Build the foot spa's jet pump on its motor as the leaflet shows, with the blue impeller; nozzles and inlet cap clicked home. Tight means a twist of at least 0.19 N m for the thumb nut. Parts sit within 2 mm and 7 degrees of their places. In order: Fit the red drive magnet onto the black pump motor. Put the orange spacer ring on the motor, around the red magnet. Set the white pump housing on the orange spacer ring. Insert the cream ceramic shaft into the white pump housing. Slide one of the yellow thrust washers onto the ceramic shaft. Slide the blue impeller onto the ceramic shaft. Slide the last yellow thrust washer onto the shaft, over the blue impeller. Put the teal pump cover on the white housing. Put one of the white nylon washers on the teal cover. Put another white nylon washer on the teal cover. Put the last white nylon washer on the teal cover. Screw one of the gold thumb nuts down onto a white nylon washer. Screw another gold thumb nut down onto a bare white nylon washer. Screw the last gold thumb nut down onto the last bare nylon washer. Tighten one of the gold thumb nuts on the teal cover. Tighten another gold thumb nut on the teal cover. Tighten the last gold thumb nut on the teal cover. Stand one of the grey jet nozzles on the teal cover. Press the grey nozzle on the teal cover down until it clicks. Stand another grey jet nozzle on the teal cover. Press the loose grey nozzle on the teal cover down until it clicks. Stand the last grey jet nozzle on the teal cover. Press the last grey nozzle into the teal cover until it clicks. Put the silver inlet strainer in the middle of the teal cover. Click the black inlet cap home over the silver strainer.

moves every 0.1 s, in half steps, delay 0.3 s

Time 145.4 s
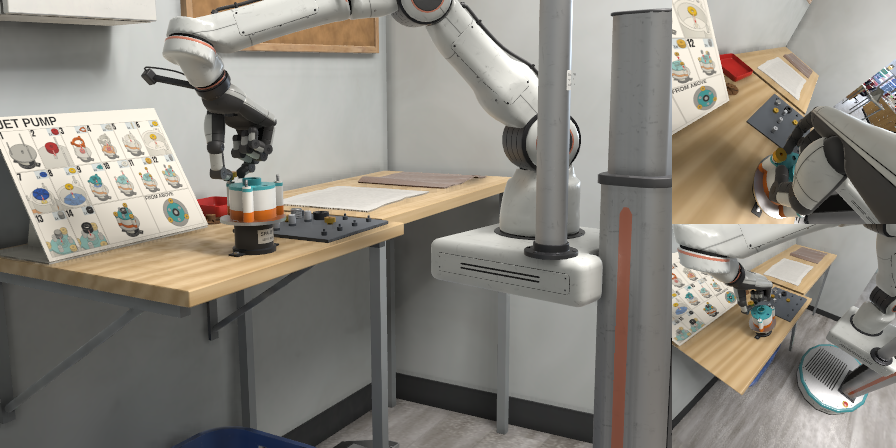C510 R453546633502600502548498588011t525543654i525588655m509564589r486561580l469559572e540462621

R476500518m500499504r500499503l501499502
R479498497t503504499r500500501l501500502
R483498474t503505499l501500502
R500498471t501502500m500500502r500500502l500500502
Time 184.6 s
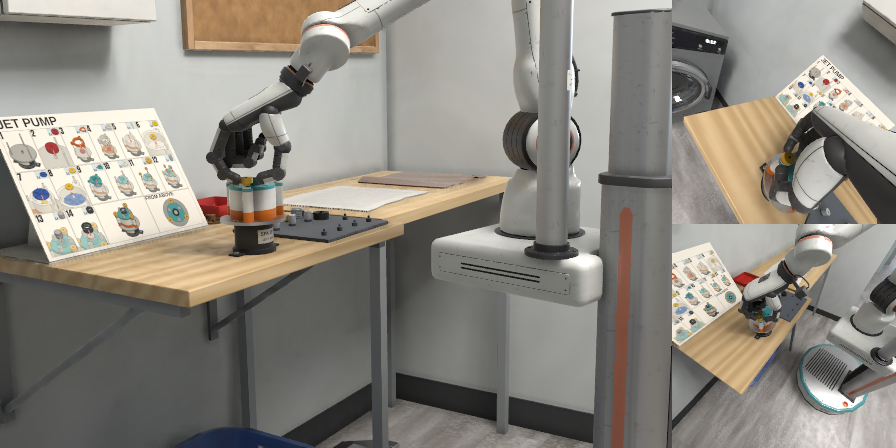C510 R461546614498600501401498515013t525543654i525594657m508561605r486558593l470556584e589440632

R477500493i500498499
R494498480i500499500
R498498472t502502500i500501500
R495498473
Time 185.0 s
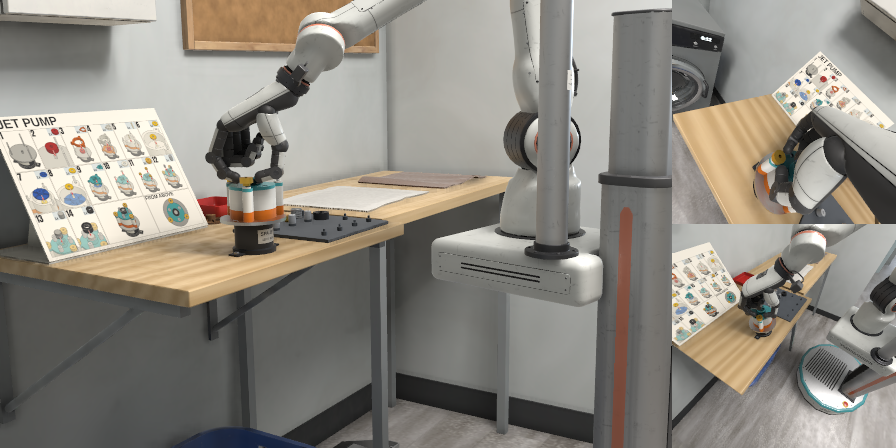C510 R457546617499600500401499515012t524542655i525590656m508561605r486558593l470556584e585441632

R514498480t503504499
R533498491
R529498509
R510498522t499500500
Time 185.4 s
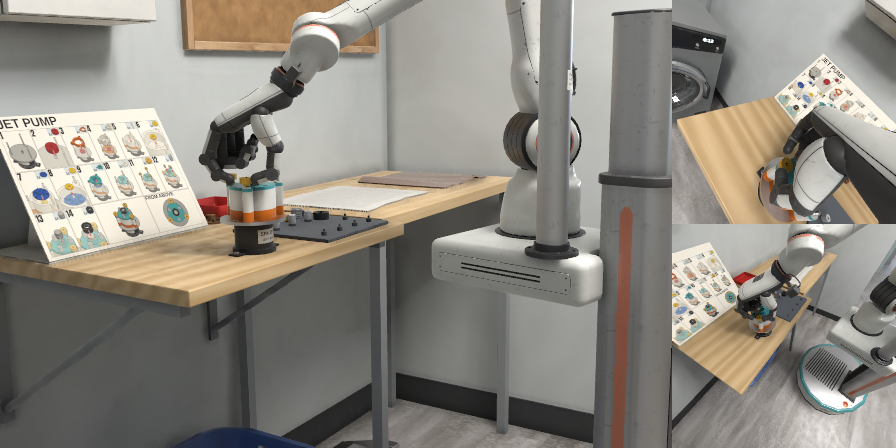C510 R457546612498600501401498515014t524541655i525591656m508561605r486558593l470556584e585441631

R506500529
R508500530i500496499
R490500522t500499500i500495499
R471500511i500494499
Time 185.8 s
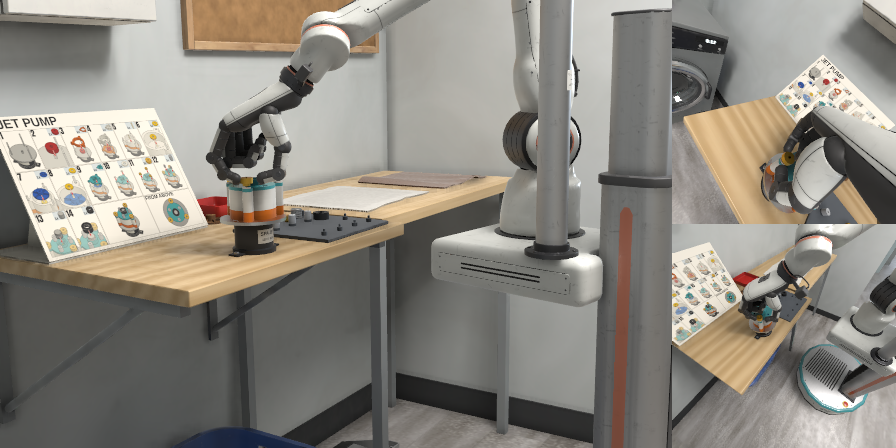C510 R461546614498600501401498515013t524543654i525594657m508561605r486558593l470556584e589440632

R477500493i500498499
R494498480
R497496474t502502500i500501500
R495498473t503503500
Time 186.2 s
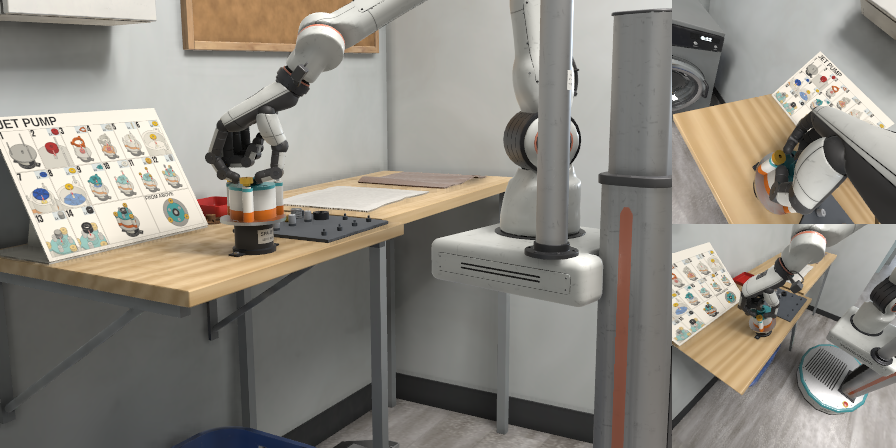C510 R458546617499600500401499515013t524542655i525590656m508561605r486558593l470556584e585441631

R514498480t503505499
R535498492
R529498509
R511498523t500499500
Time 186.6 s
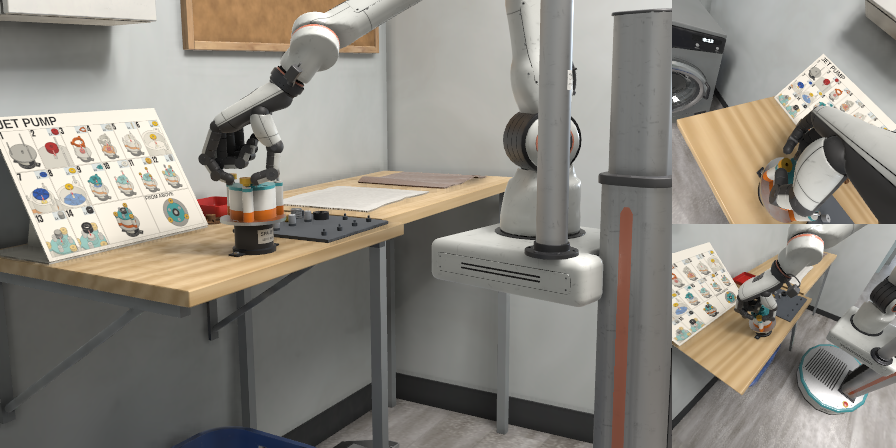C510 R457546612498600501401498515014t524541655i525591656m508561605r486558593l470556584e585441631

R506500529t499499500i500497499
R512500530i500495499
R511500519
Ri501494498
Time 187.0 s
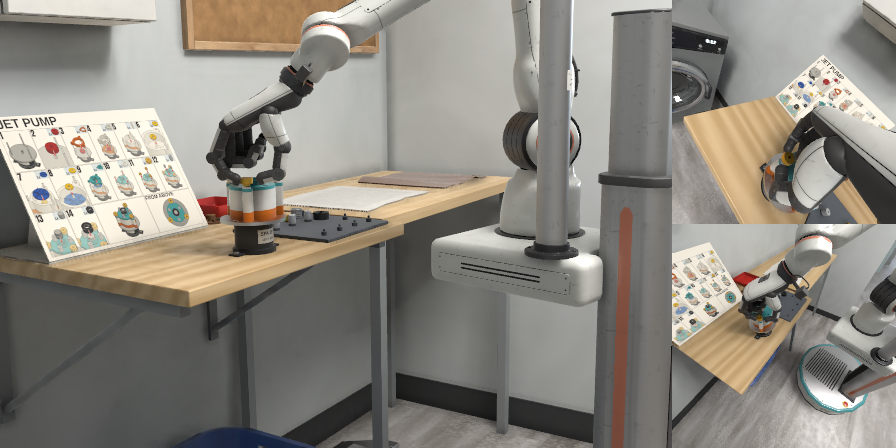C510 R461546614498600501401498515013t525544654i525594657m508561605r486558593l470556584e589440632

Ri501494498
hold
R502500501i500494497
R483500503i500494497
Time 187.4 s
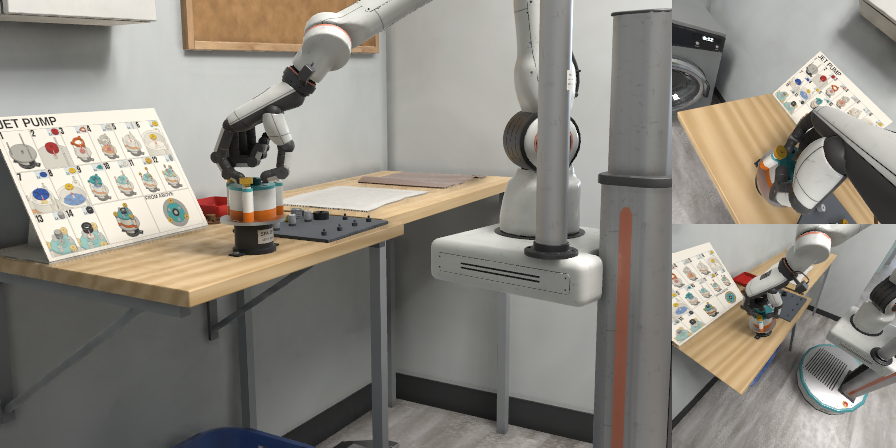C510 R462546617498600500401498515013t524543654i524593657m508561605r486558593l470556584e590440632

R467500504i501494498
R475498493
R494498480i500501501
R497498474i499503501
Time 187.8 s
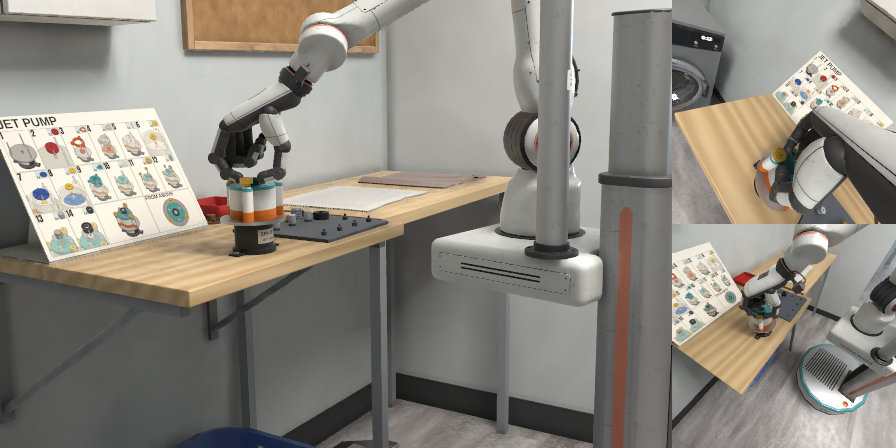C510 R458546617499600500401499515010t524543654i525588655m508561605r486558593l470556584e586441632

R495498473t503504500
R514498480t503504499
R533498491t503505499
R529498509t501502499
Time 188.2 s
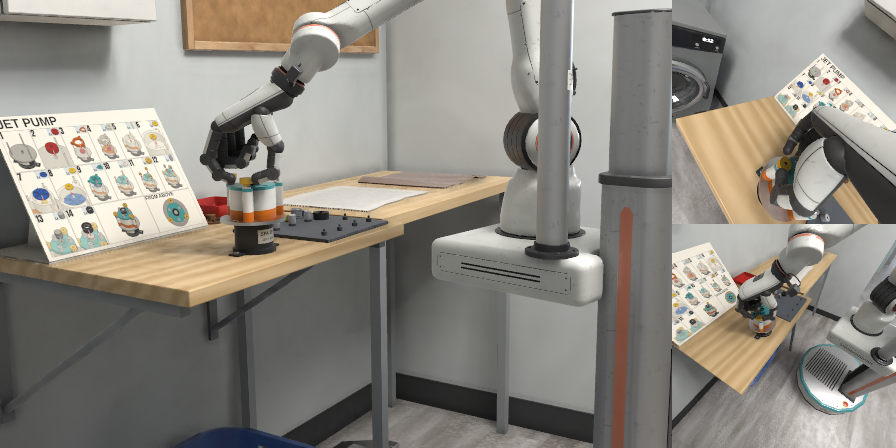C510 R457546613498600500401498515014t523540655i525590656m508561605r486558593l470556584e584441631

R511498523t499500500
R508500530t499499500
R510500531i500496499
R490500522t500499500i501494498
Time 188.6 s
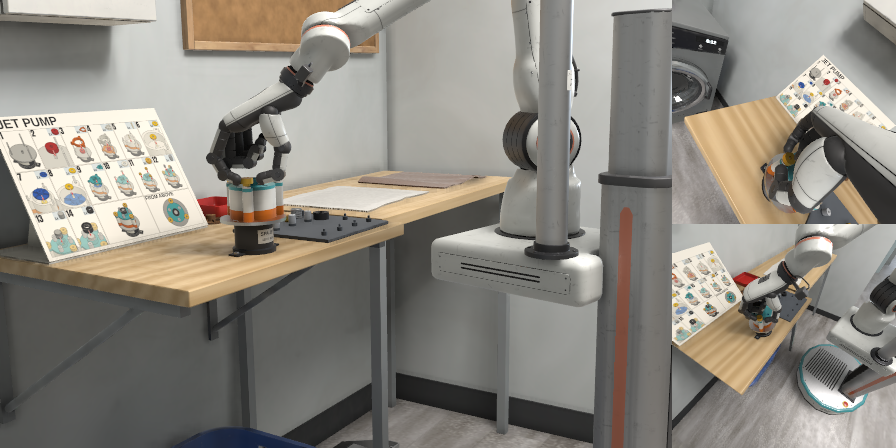C510 R461546613498600501401498515012t525544654i524594657m508561605r486558593l470556584e589440632

R469500510
R475500493
R493498481i500500501
R497498474
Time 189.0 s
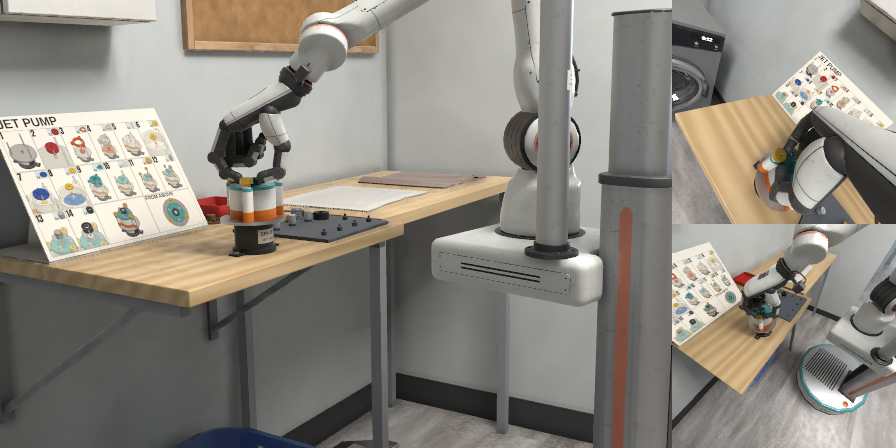C510 R458546617498600500401498515011t525543654i525590656m508561605r486558593l470556584e586441632

R495500473t502504500
R514498480
R535498492t502505499
R529498509t501502499
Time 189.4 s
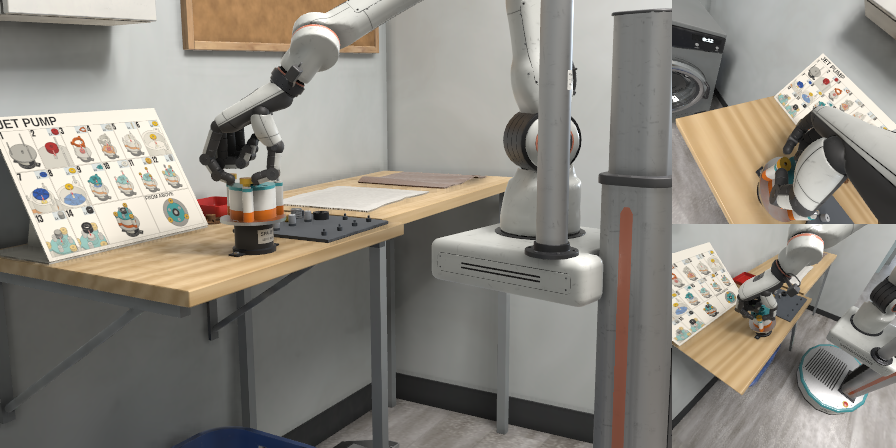C510 R457546613498600500401498515015t523540655i525590657m508561605r486558593l470556584e584441631

R511498523t500499500
R508500530i500498498
R510500531i500496498
R490500522
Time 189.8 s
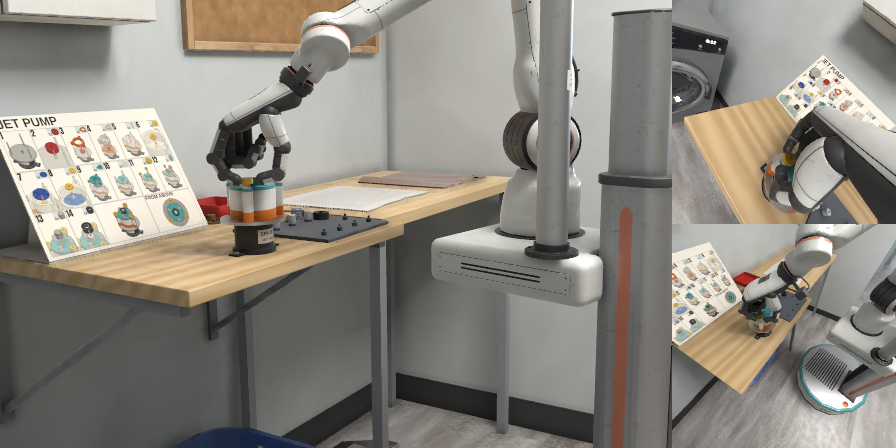C510 R461546613498600501401498515012t525544654i525594658m508561605r486558593l470556584e589440632

R471500511i500495498
R475500493
R492498479i500499500
R498496472i500500501
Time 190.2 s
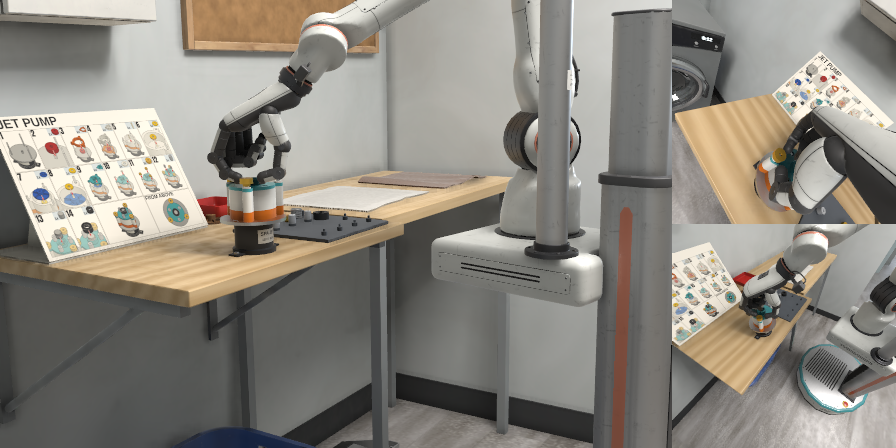C510 R458546617498600500401498515012t525543655i525591656m508561605r486558593l470556584e586441632

R497498474t503504499
R515498483
R533498491t502505498
R529498509t500502499
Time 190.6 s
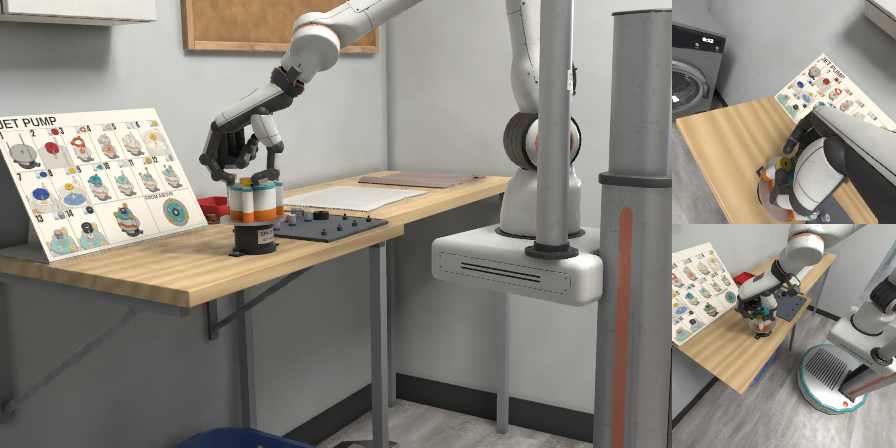C510 R457546613498600500401498515015t523540656i525591657m508561605r486558593l470556584e584441631

R510498522t500499500
R508500530t499499501
R510500531i500496498
R491500520i500495497
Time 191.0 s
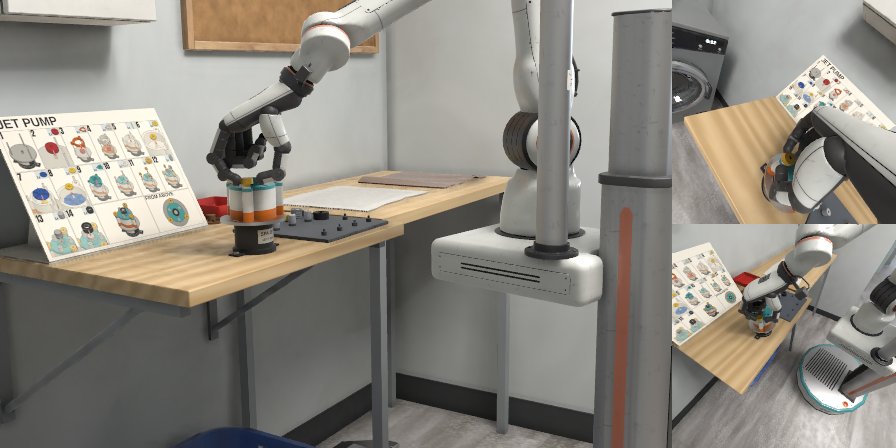C510 R461546613498600501401498515012t525544654i525594658m508561605r486558593l470556584e589440632

R469500510i500495497
R474500494i500498499
R494500480i500500501
R498498472
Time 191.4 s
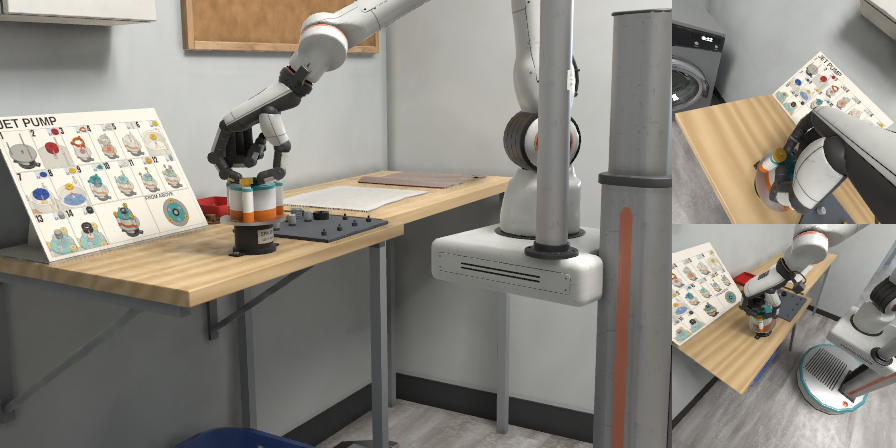C510 R458546617498600500401498515011t524543655i525591656m508561605r486558593l470556584e586441632

R497498474t503503499
R513498482t504504499
R535498492t503505498
R529498509t501502499
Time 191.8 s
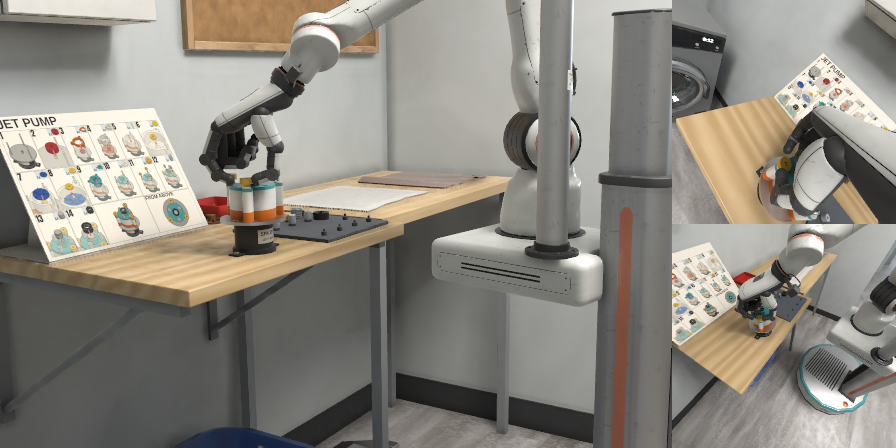C510 R457546613498600500401498515015t523540656i525591657m508561605r486558593l470556584e584441631

R511498523t499500500
R506500529t499499501
R509500528i500496498
R491500520i500495498
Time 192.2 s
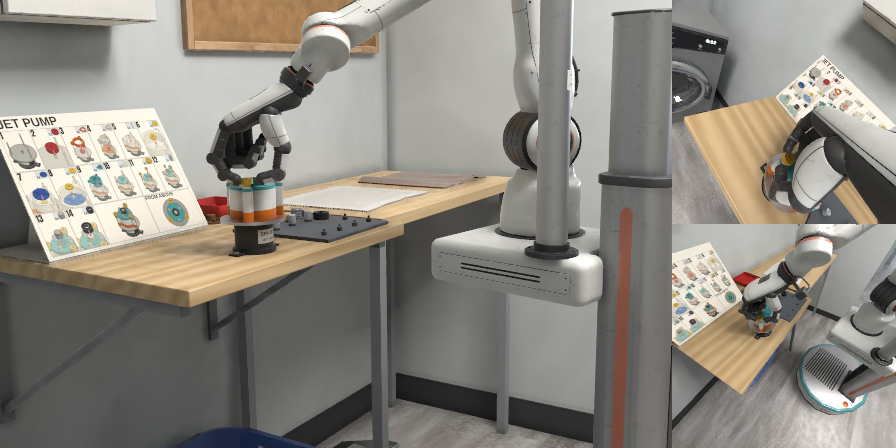C510 R461546613498600501401498515012t525544654i525594658m508561605r486558593l470556584e589440632

R471500511i500494498
R476500495i500497499
R493498481i500499500
R497498474t501502499i500501500
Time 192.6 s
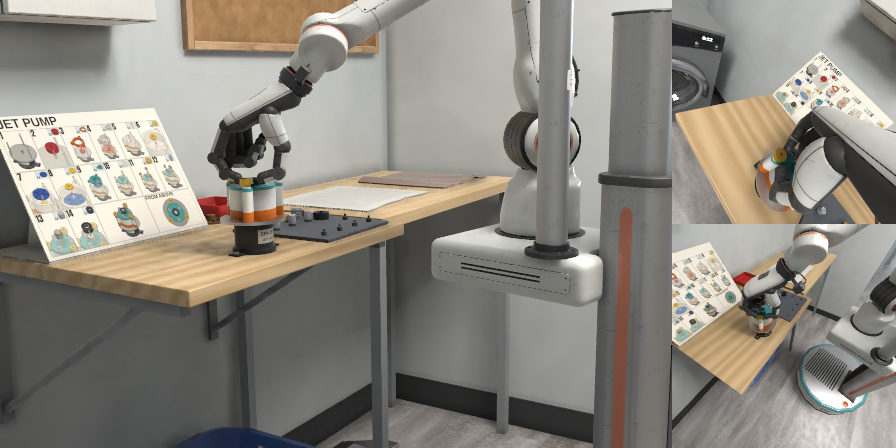C510 R458546617498600500401498515011t525543655i525590656m508561605r486558593l470556584e586441632

R495500473
R514498480t503504498
R535496492t502504498
R529498509t501502499
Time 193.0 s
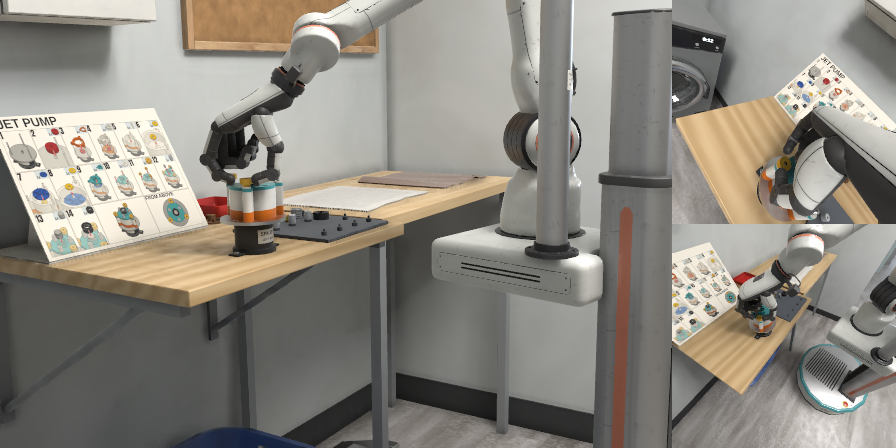C510 R457547613498600500401498515015t523540655i525591656m508561605r486558593l470556584e584441631

R510498522t500500501
R508502530t499499501i500496499
R512502530i500495499
R512500517
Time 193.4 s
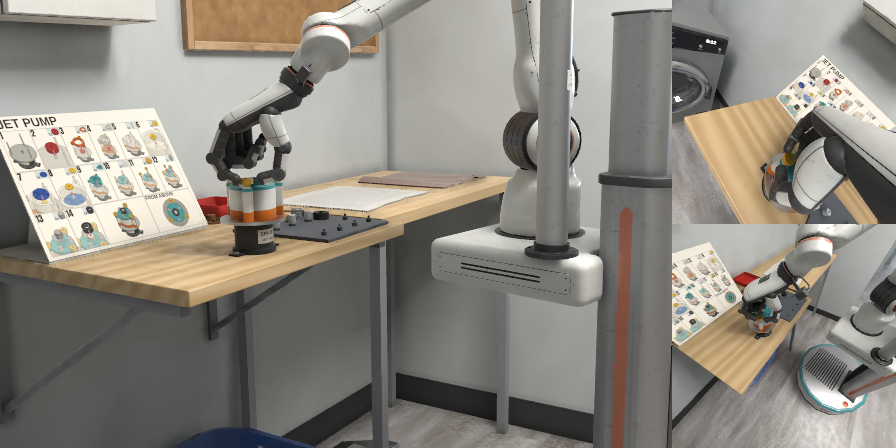C510 R461546613498600501401498515013t525544654i525594657m508561605r486558593l470556584e589440632

Ri501494498
R504500502i501493498
hold
R502500501i501493498
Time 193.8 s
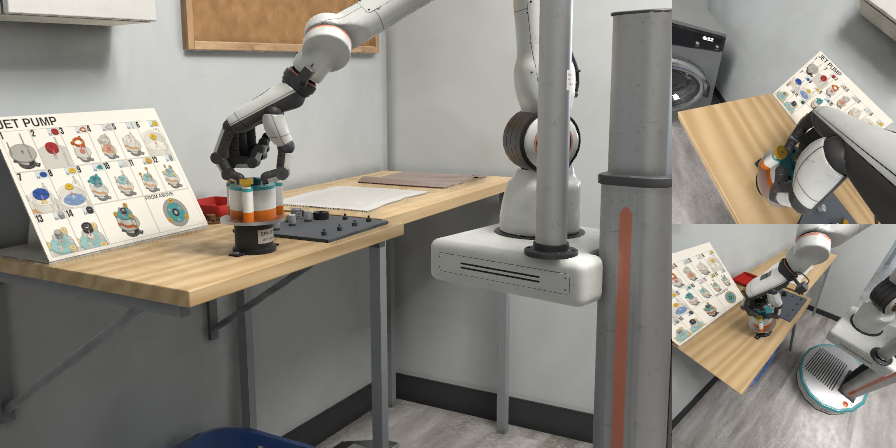C510 R462546617498600500401498515013t524543655i524594658m508561605r486558593l470556584e590440632

R483500503i501493497
R468500503
R475498493
R493496481i499502501
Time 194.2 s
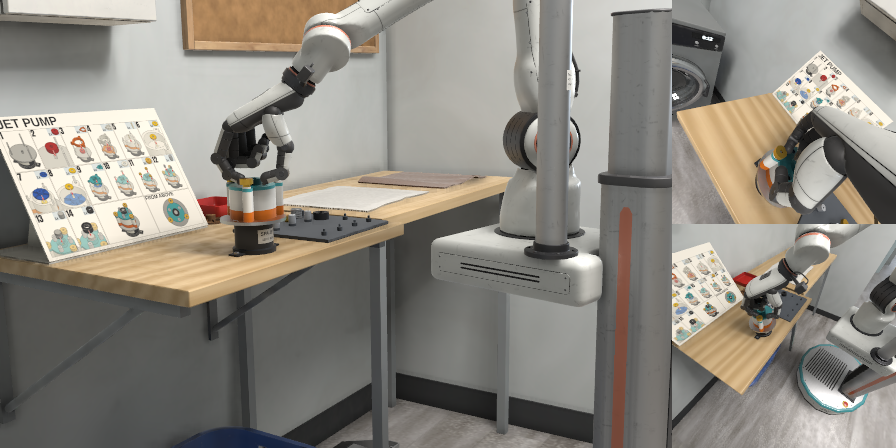C510 R461546617498600500401498515011t524543655i525589656m508561605r486558593l470556584e588440632

R497496474i499503502
R496498471t503504499i499503501
R514500480t503505499
R535498492t503505499i500501500
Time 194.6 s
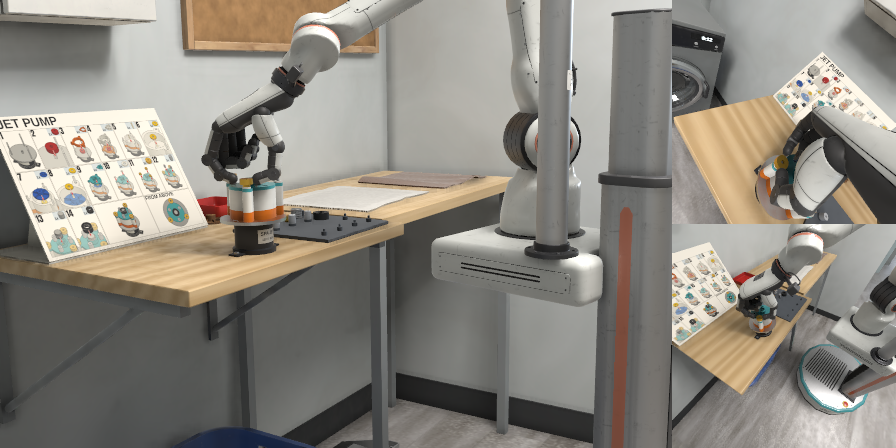C510 R457546614498600500401498515014t522540655i525589656m508561605r486558593l470556584e585441631

R529496509t501501499
R511498523t499499500
R508500530
R510500531i500496498
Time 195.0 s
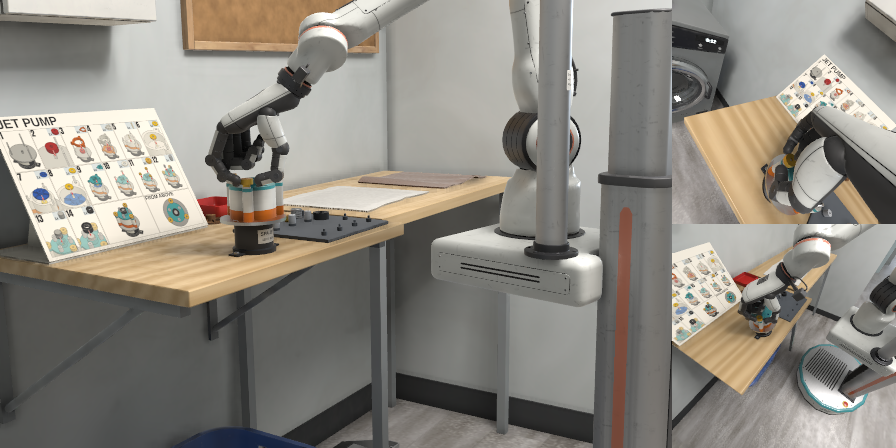C510 R461546612498600501401498515012t526544654i525593658m508561605r486558593l470556584e588440632

R492500523i500494498
R470500512i500493498
R474500494i500496499
R492500479i500499500
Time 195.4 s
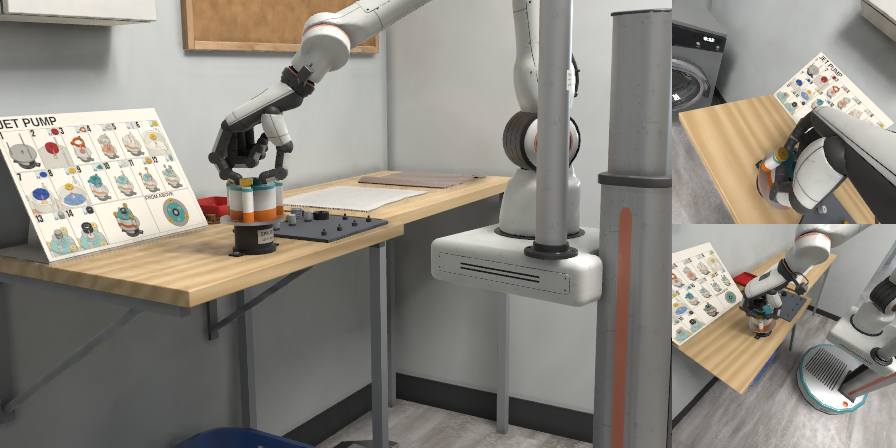C510 R461546617498600500401498515012t524543655i524592657m508561605r486558593l470556584e588440632

R498498472i500501500
R495498473t504503499
R502498490
R516498508t503504499
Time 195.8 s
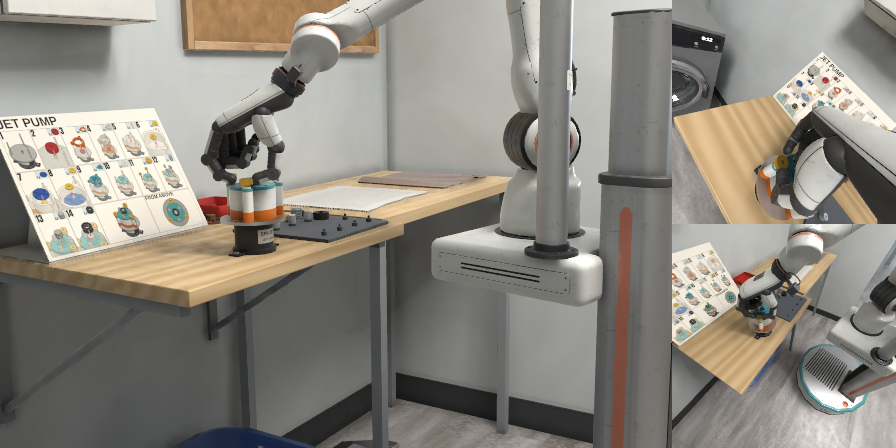C510 R457547614499600500401499515015t522539655i525590656m508561605r486558593l470556584e585441631

R518496513t501503499
R511498510t500501500
R504500506t499499500
hold
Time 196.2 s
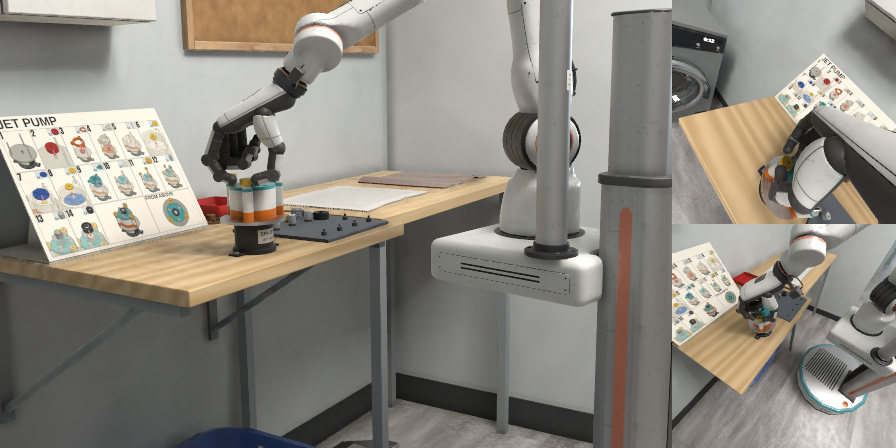C510 R459546614498600500401498515011t526544654i525591656m508561605r486558593l470556584e587441631

hold
hold
R502476501t499497500i499502500
R504452506
R506440529500506500500
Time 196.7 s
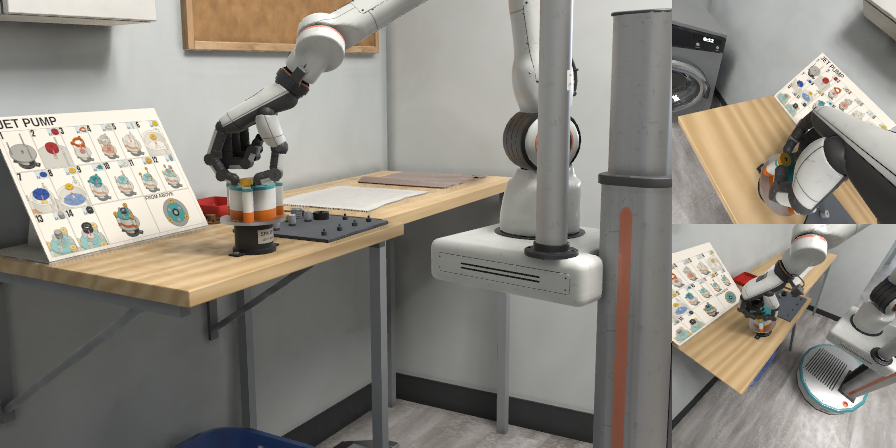C510 R459546614498600500401498515012t525543654i525591656m508561605r486558593l470556584e587440631

R511450556500512500500
R514484579500518500500
R516518594500522500500
R515534600500522500500
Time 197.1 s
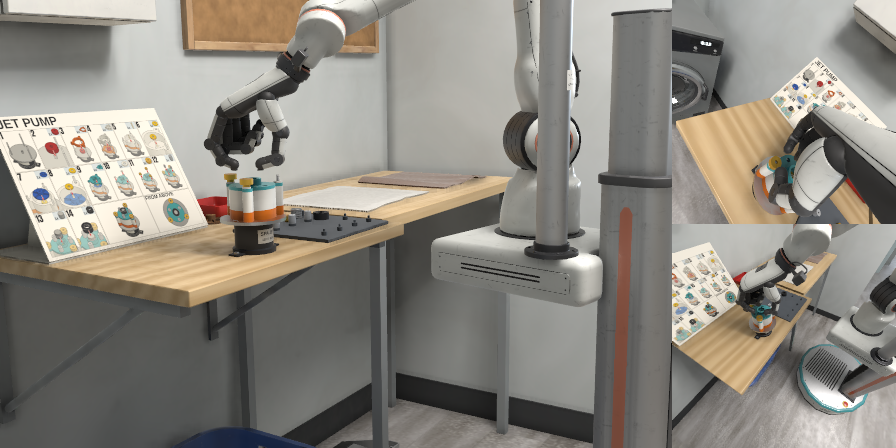C510 R460537619498600500402498518015t524540654i524593656m508561605r486558593l470556584e593440633

R517532601501522498500
R517532601503522499500
R517534601502522501500
R517534601502522501500
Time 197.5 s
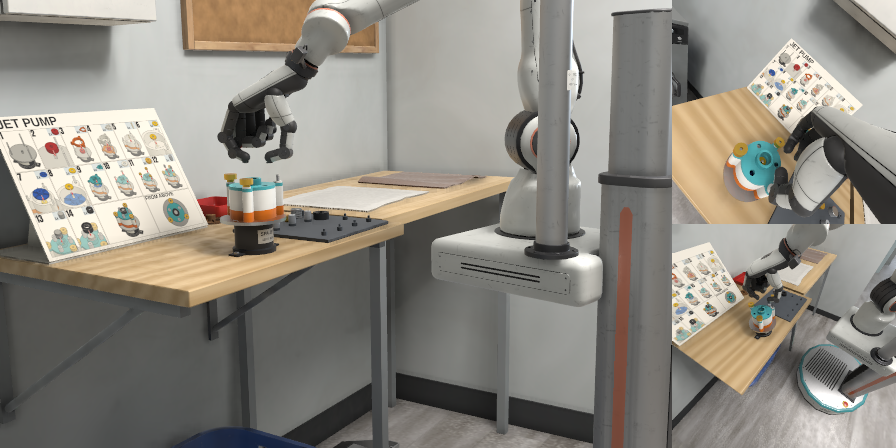C510 R463540639498600500406498533016t524540654i524593656m508561605r486558593l470556584e594440633

R519534602503524499500
R519534602503524499500
R519532602504522500500
R518534599504522502500
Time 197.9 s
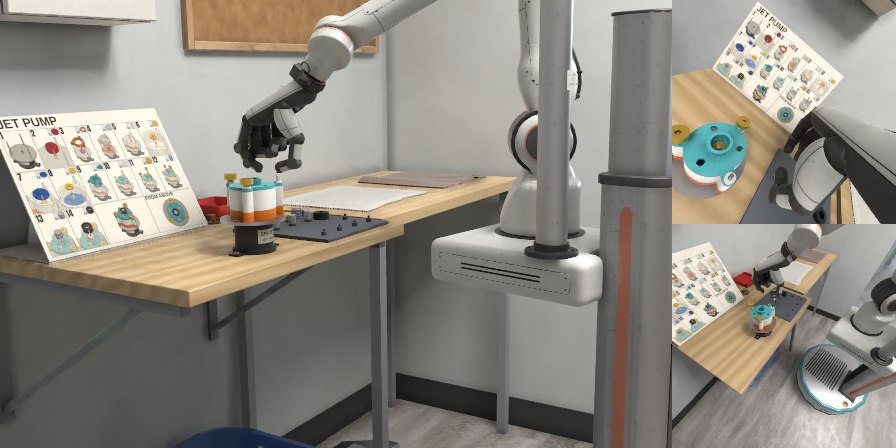C510 R467547660498600499413499549016t524540654i524593656m508561605r486558593l470556584e591440634

R518540594504522502500
R515556580503518499500
R511570562503514499500
R507566537
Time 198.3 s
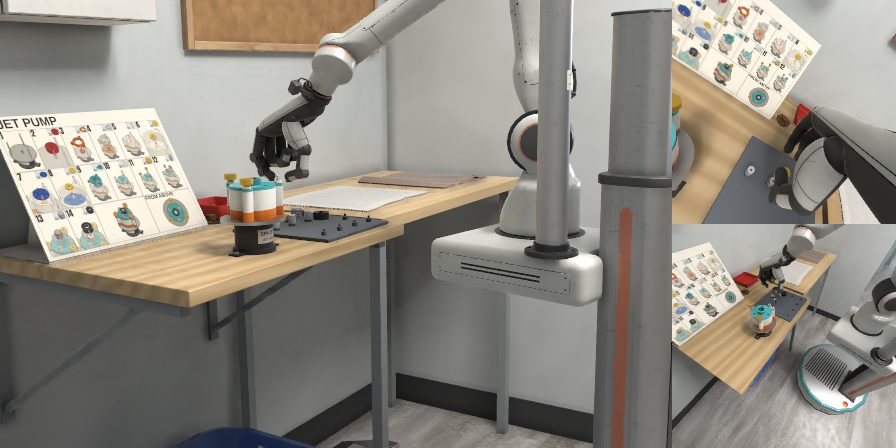C510 R470555682498600500422499563016t524540654i524593656m508561605r486558593l470556584e585441637

R505550513504504502500
R504526502
R503510499
hold
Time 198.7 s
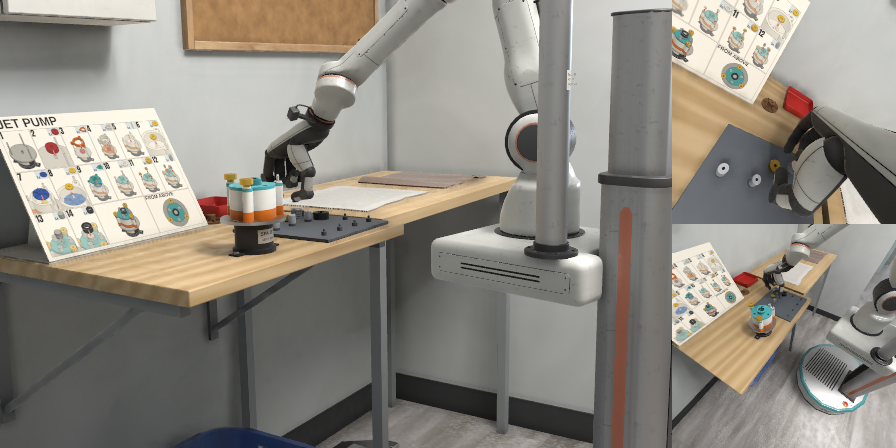C510 R472569693499600500427499569016t524540654i524593656m508561605r486558593l470556584e576443642

hold
R500512500
R499524502
R499526502
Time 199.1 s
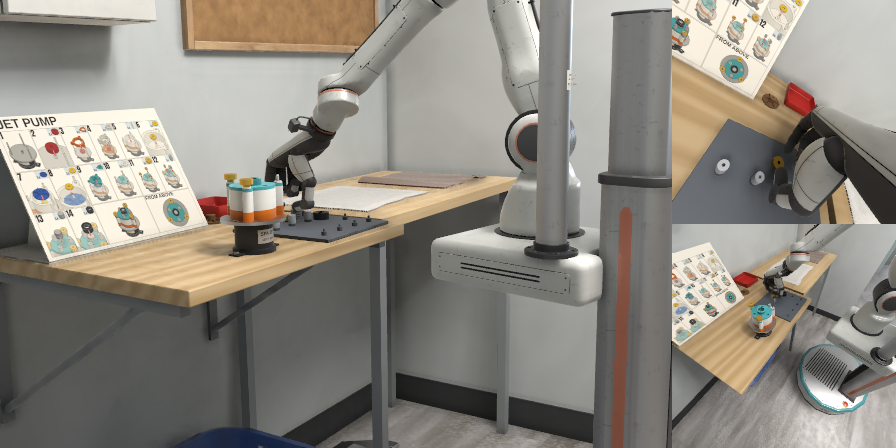C510 R472571693499600501428498569016t524540654i524593656m508561605r486558593l470556584e575443642

R502518501
R503508499
R503502499500498500500
hold
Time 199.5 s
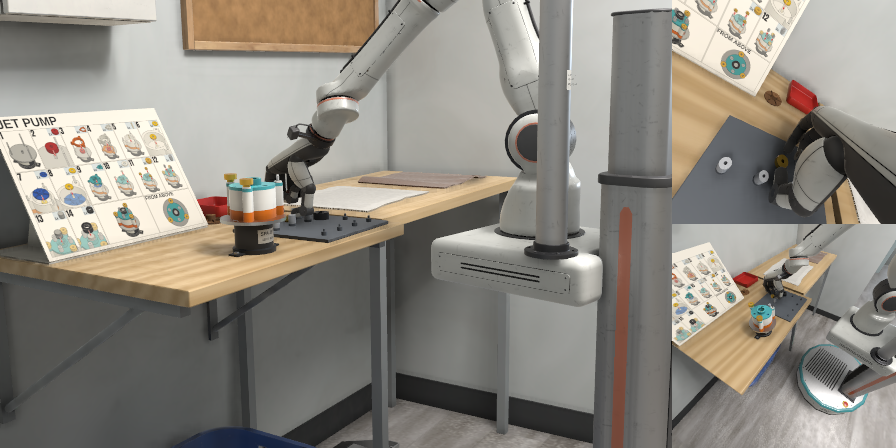C510 R472576693499600501428498569016t524540654i524593656m508561605r486558593l470556584e571444644

hold
Rt500504500i500497500
Rt500507500i500495500
hold
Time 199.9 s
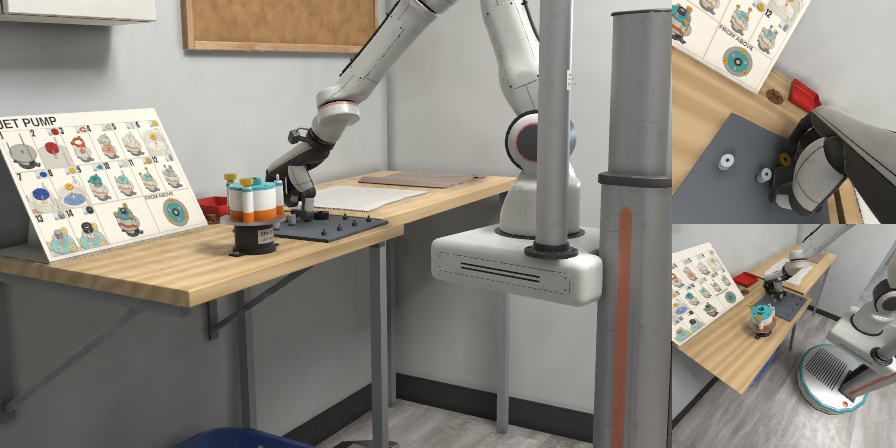C510 R472577693499600501427498569016t524540654i524593656m508561605r486558593l470556584e571444644

Rt500502501i501495500
Rt500496500i500499499
Rt500499499i500497498m500501499r500500499l501500499
Rt501503498i501494497m501500496r500500496l501500496
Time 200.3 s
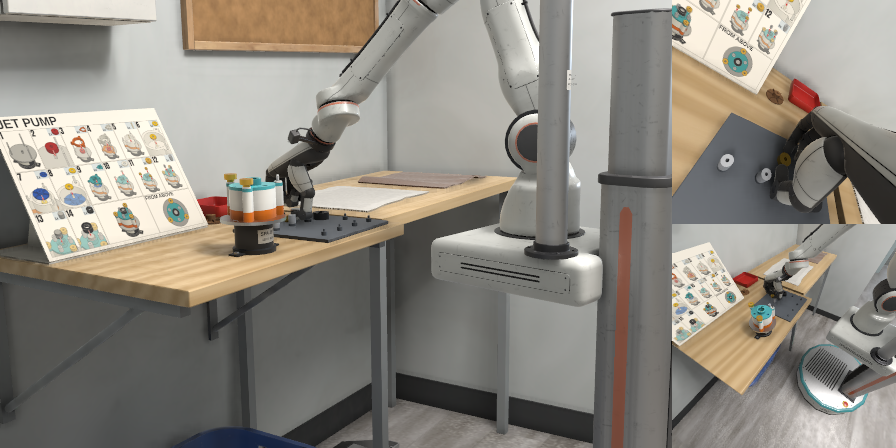C510 R472577693499600501427498569008t524546654i525590657m508561605r486558593l470556584e571444644

Rt501507497i501492497m501500495
Rm500500495r500500496l501501496
Rt500507498i501494498m500500495r500500496l501501496
Rm500500496r500501496
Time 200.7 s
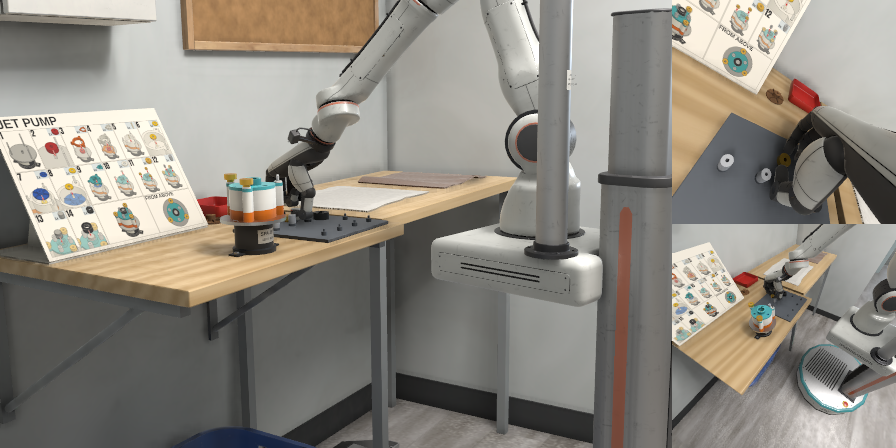C510 R472577693499600501427498569008t525545654i525587656m509561602r486558591l470556582e571444644

Rm500500496r500501496l500501497
Ri501493497m500500496r499501496l500501497
Rm500500496r499501496l500501497
R502494501m500501496r499501497l500501497
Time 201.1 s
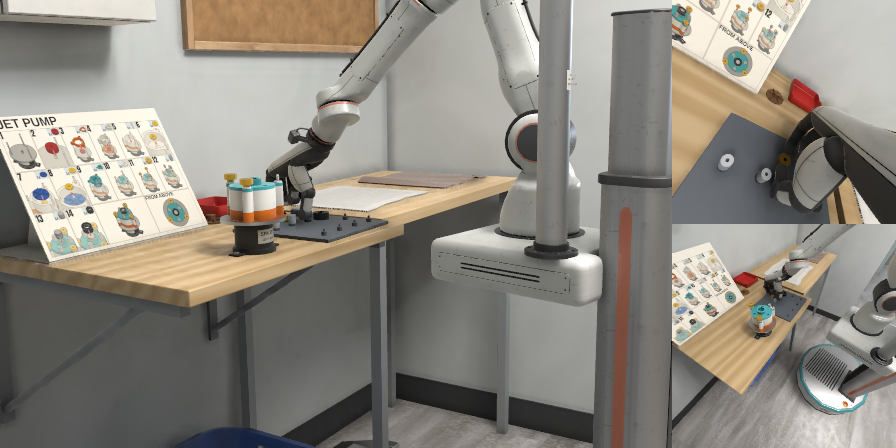C510 R472577693499600501427498569007t525546654i525586656m509561596r486558586l470557577e571444644

R503480499
R503464493500502500500m500502498r500502498l500501498
R510448469500504500500
R518440442500508500500
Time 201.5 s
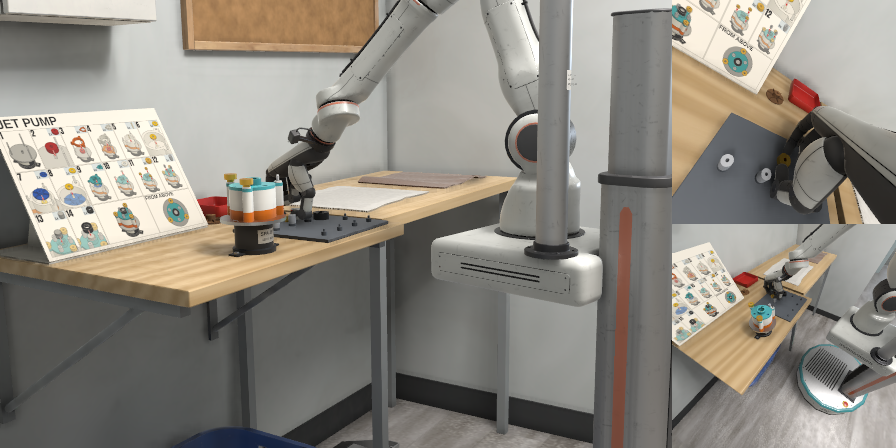C510 R472576693499600501427498569007t525546654i525586656m509562590r486559581l469559573e572444643

R521442422500510500500
R525450410498510499500
R520452406499510497500
R515452406499510497500
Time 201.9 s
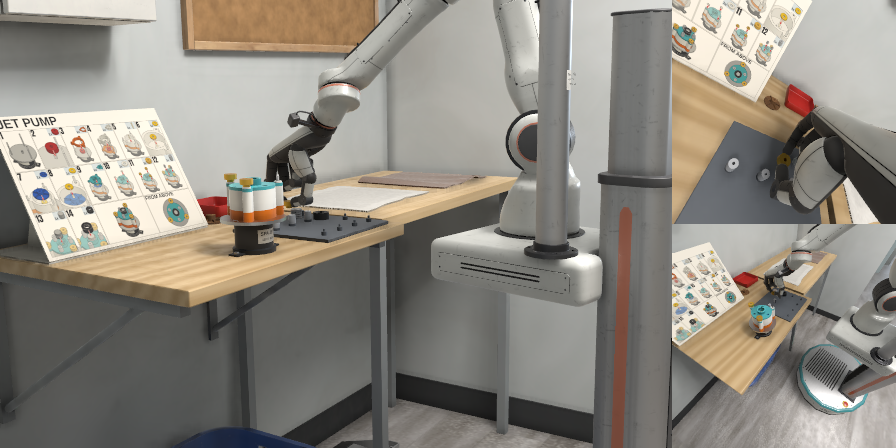C510 R474565685498600502431497572008t525546654i525586656m509564589r486560580l469560572e584441637

R507452406497510496500
R500452405497512496500
R491452405497512496500
R484454406496510498500
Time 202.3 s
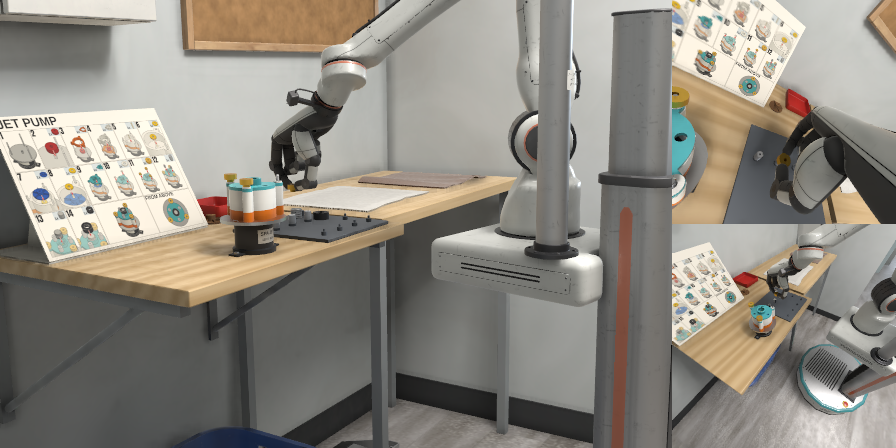C510 R478554665498600503437496578008t525546654i525586656m509564589r486560580l469560572e594440633

R482456412496510498500
R483460419497510496500
R487484443497506496500
R493510468
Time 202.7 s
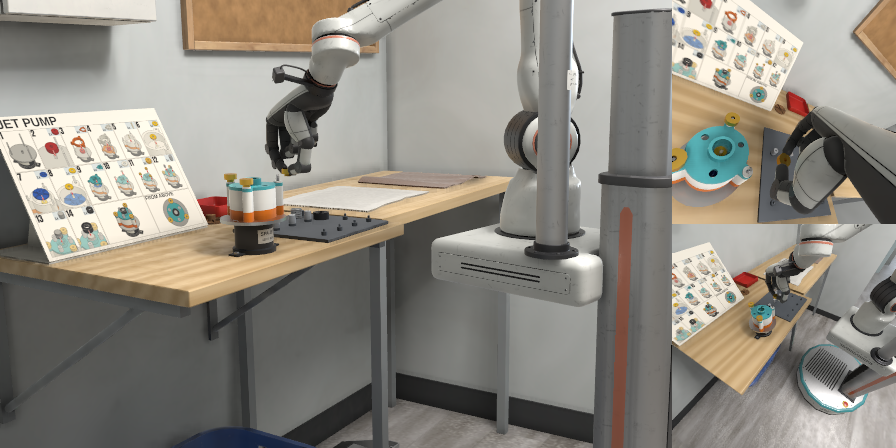C510 R475544644498600503444496583008t525546654i525586656m509564589r486560580l469560572e592440632

R498514490
R501506498
hold
hold
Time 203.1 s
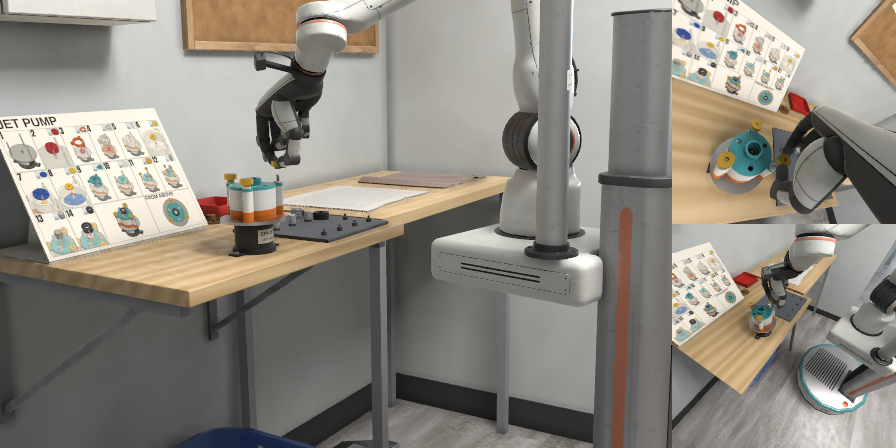C510 R472542633500600503448497585008t525546654i525586656m509564589r486560580l469560572e587440631

hold
R501500503498500499500
R501502503496502498500
R501504503496502498500
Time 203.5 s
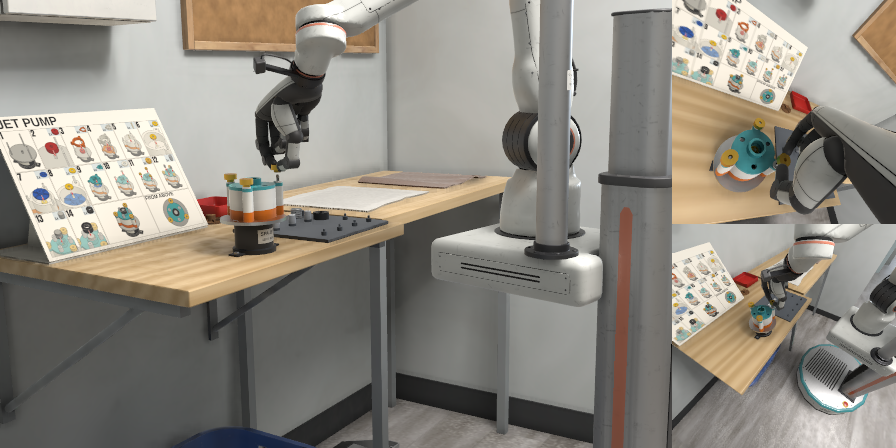C510 R472542633500600502448498585008t525546654i525586656m509564589r486560580l469560572e587440631

R502504501498500499500
R502506501
R502508501
R502508501
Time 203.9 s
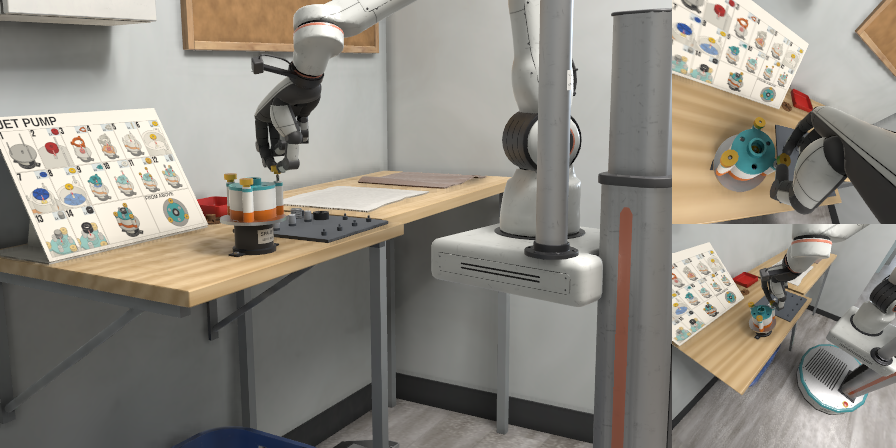C510 R472543633501600500448500586008t525546654i525586656m509564589r486560580l469560572e587441631

R502510501
hold
hold
hold
